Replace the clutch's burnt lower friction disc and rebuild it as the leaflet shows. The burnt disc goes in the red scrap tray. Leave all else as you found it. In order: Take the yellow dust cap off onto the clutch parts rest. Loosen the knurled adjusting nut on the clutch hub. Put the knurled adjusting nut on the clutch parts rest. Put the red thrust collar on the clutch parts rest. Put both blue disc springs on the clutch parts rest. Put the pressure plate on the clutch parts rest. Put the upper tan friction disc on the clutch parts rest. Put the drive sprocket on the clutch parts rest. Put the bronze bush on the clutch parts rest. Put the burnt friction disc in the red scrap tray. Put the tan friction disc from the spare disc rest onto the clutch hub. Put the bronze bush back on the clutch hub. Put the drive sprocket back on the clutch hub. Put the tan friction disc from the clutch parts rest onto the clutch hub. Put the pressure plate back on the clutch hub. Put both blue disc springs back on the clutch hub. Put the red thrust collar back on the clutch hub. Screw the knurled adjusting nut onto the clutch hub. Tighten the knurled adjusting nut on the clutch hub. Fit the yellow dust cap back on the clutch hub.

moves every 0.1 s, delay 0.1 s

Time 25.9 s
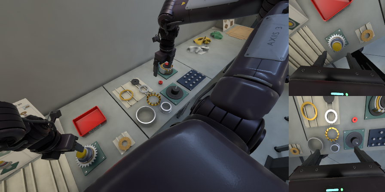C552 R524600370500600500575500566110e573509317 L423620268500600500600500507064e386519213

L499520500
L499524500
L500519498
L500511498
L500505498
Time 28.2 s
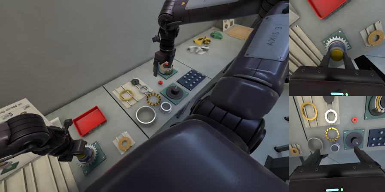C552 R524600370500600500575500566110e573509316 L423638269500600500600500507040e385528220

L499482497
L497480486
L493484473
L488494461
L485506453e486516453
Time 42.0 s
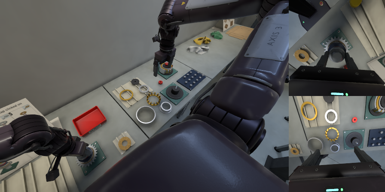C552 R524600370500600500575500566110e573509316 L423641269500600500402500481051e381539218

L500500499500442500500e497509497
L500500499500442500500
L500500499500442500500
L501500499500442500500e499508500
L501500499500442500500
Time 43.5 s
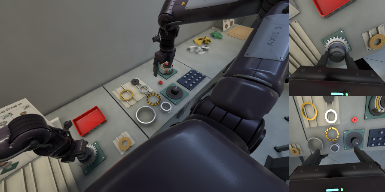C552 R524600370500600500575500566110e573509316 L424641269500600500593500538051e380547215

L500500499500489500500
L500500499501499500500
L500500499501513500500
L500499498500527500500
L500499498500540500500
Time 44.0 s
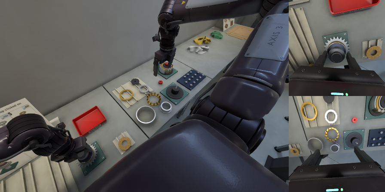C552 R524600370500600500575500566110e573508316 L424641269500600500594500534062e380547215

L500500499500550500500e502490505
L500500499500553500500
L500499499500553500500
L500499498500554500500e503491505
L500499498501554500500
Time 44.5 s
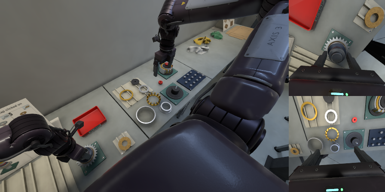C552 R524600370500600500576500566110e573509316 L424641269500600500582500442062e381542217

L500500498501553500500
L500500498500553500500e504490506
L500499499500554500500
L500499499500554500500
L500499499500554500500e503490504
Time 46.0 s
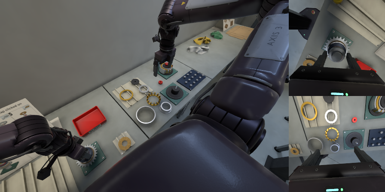C552 R524600370500600500575500566110e573509316 L423641268500600500416500554062e386527222

L500500499500554500500e500501501
L500500499500554500500
L500500498500551500460e499503500
L500499498500538500460
L500499498500524500460
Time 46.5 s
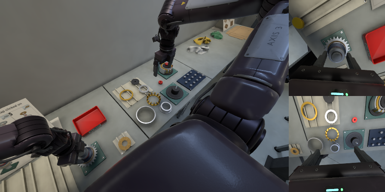C552 R524600370500600500575500566110e573509316 L424641268500600500499500600062e386527222

L500499499500512500500
L500500499500503500460
L500500499500500500490
L500500499500500500490
L500500499500500500490
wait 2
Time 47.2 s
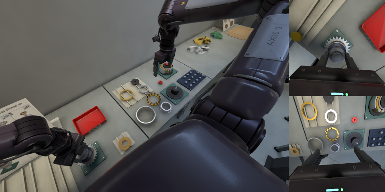C552 R524600370500600500575500566110e573509316 L424641269500600500515500599051e387526223

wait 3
L500500499500486500500
L500500499500471500500
L500500499500459500500
L500500499500450500500
L500499499500447500500
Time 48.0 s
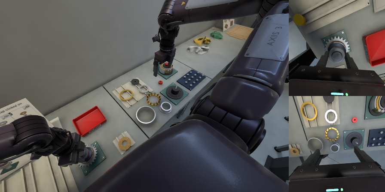C552 R524600370500600500575500566110e573509316 L424641269500600500457500590051e385530221

L500499499500447500500
L500500499500446500500
L500499499500446500500e497510498
L500499499500446500500
L500500499500447500500
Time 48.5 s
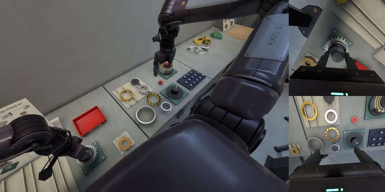C552 R524600370500600500575500566110e573509316 L424641269500600500400500509051e382537218

L500499499500447500500
L500499499500446500500e498509498
L500499499500446500500
L500499499500446500500
L500499499500446500500e499509499
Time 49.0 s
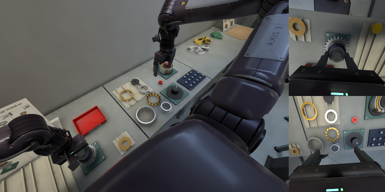C552 R524600370500600500575500566110e573509316 L423641269500600500441500419051e380543216

L500499499500446500500
L501499499500446500500e499508499
L501499499500447500500e502497504
L501499499500447500500
L501500499500446500500e500502501
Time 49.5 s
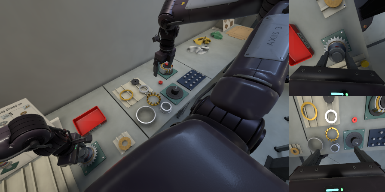C552 R524600370500600500576500566110e573509317 L424641269500600500548500412051e380545216

L500499499500446500500e501495502
L500499499500447500500
L500499499500446500500e500503500
L500499499500446500500e501498502
L500499499500446500500e502496504
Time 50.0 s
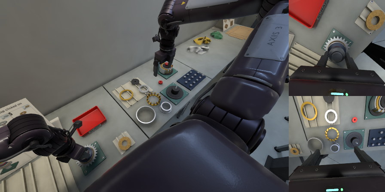C552 R524600370500600500575500566110e573509316 L424641269500600500600500497051e380544216

L500500499500449500511
L500500499500462500500
L500500499500476500500
L500500499500488500500
L500499498500499500500
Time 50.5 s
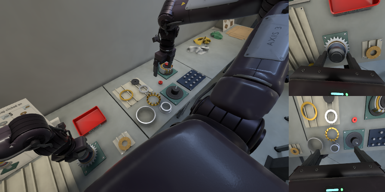C552 R524601370500600500575500566110e573509316 L424641269500600500588500547062e380546216

L500499498500514500500e500495501
L500499498500528500500
L500500498500542500500
L500500499500553500500e502492504
L500499499500557500500
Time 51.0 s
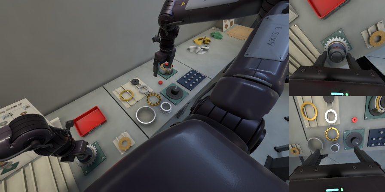C552 R524601370500600500575500566110e573509316 L423641269500600500597500476062e380543217

L500499498500558500500e503488504
L500500498500558500500
L500499498500558500500e503489504
L500499498500558500500
L500500499501558500500e504487504
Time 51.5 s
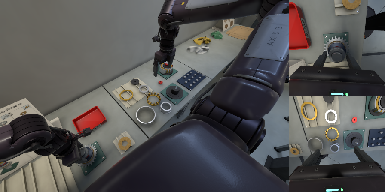C552 R524600370500600500575500566110e573509316 L423641269500600500532500405062e382537218

L500500498500558500500
L500499499500557500500
L500499499500557500500
L500500499500558500500e506487506
L500499499500558500500
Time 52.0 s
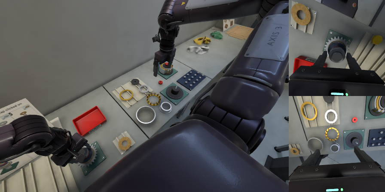C552 R524600370500600500575500566110e573509316 L424641269500600500422500437062e385530221

L500499498500558500500
L500500498500558500500
L500500498500557500500e501497502
L500499499500557499500e499502500
L499499499500558499500e499503499
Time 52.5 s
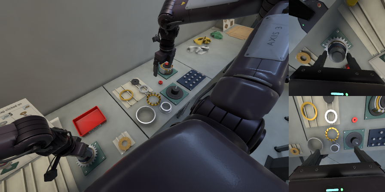C552 R524600370500600500575500566110e573509316 L423641269500600500409500542062e386527222

L500500498500558500500
L500500498501558500500e500500500
L500499499500558500500
L500499498500555500460e499505501
L500499499500541500460
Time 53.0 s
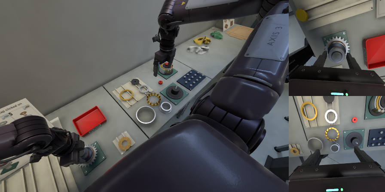C552 R524600370500600500575500566110e573509316 L423641268500600500493500600062e386527222

L500500498500524500460
L500500499500511500500
L500500499500503500460
L500500499501500500490
L500500499500500500490
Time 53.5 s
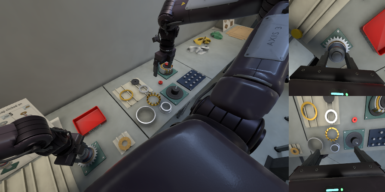C552 R524600370500600500575500566110e573509316 L423641269500600500508500600051e386527222

L500500499500500500490
hold
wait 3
L500499499501486500500
L500499499501471500500
L500499499501458500500
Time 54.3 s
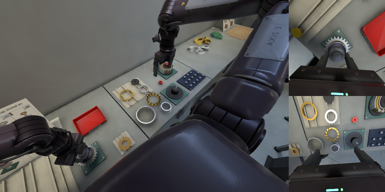C552 R524600370500600500575500566110e573509316 L424641268500600500486500599051e386528221

L500499499501448500500
L500499499501444500500
L500499499501443500500
L500499499500443500500e497511498
L500499499500443500500
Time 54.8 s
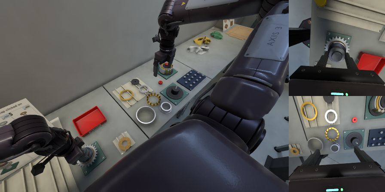C552 R524600370500600500575500566110e573509316 L424641268500600500412500547051e383535219

L500499499500443500500
L500498499500443500500e498509498
L500498499500443501500
L500498499500443501500
L500498499500443500500
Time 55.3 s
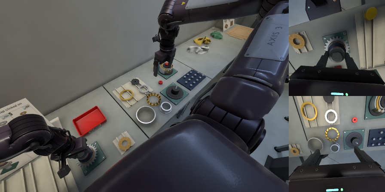C552 R524600370500600500575500566110e573509316 L424641268500600500418500443051e381541217

L500498499500443500500e499507499
L500498499500443500500
L500498499500443500500e501505502
L500498499500443500500e501496502
L500498499500443500500
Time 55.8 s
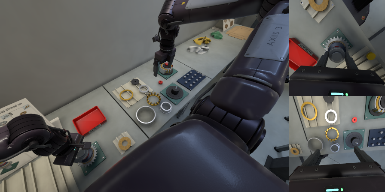C552 R524600370500600500575500566110e573509317 L424641269500600500513500401051e380544216

L500498499500443500500e500505500
L500497499500443500500e501496502
L500497499500443500500
L500497499500443500500e501503502
L500497499500442500500e501495502
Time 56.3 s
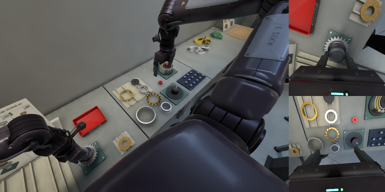C552 R524600370500600500575500566110e573509316 L424641268500600500594500466051e380545216

L500497499500445500500e501495502
L500498499500460500500
L500499499500476500500
L500500498500488500500
hold
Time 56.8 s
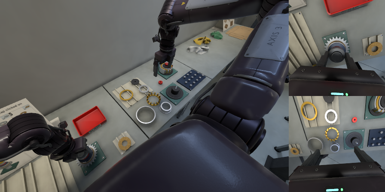C552 R524600370500600500575500566110e573509316 L423640269500600500592501540051e380544216

hold
hold
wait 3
L500498498
hold
L500499498
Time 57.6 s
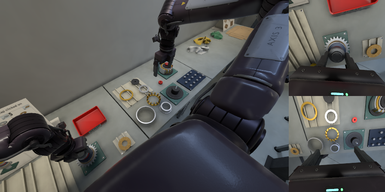C552 R524600370500600500575500566110e573509316 L423640268499600500591501541051e380544216

hold
L500497498
L500486499
L499476497e501478496
L493475488501501500500e499473484
L486481477500503500500e494484470
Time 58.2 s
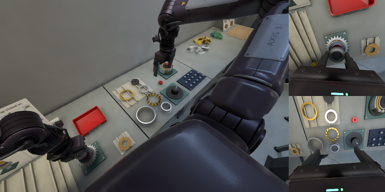C552 R524600370500600499575500566110e573509316 L422632266499600500592500540051e380537212

L478494466500505499500e493497459
L473507460500507499500e494503453
L474515461500509500500e496510456
L476520464500511501500e499514461
L479524468500512501500e501518464
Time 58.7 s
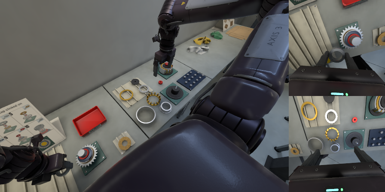C552 R524600370500600500575500566110e574509317 L409636248500600500597500526051e377540187

L482528471500512500500
L484532474500511500500
L486534479500508500500
L491534486500505501500
L495531492500503501500e500516500
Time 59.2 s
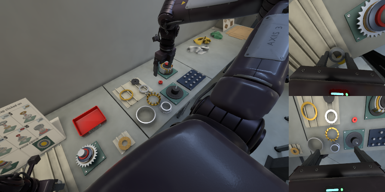C552 R524600370500600500575500566110e573509317 L401654236500600500600500508051e378548175

L498523496500502500500e501515503
L500515499500501500517e499510503
L501508500
L501503499
hold
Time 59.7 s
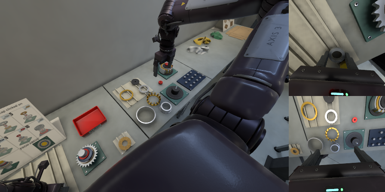C552 R524600370500600500575500566110e573509317 L400663235500600500600500506054e378554176

L500500499
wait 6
L501500499
hold
hold
hold
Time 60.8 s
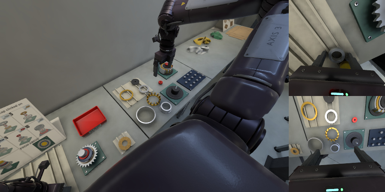C552 R524600370500600500575500566110e573509317 L400663235500600500600500506068e378554176

L500493499
L501485500501500500494
L503474502
L505464506
L509459513
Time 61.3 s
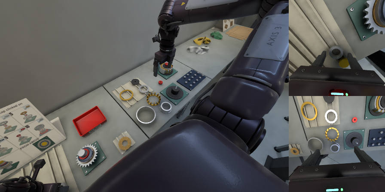C552 R524600370500600500575500566110e573509317 L402650237500600501600500506062e379551173

Re496500502 L514460520e495484523
L519464526
L522469530e496480543
L524475533e499475549
L525479535e504471552
